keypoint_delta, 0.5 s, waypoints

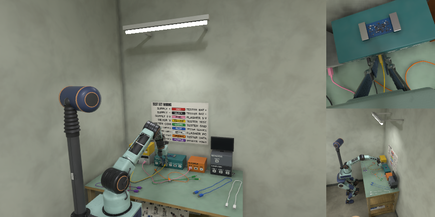R -7 720 1618, 14 93 35, 93 0 -37, 20. Base. Camera 1510, 0 15 99, 100 3 0

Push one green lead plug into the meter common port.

R517462461512501500508501492
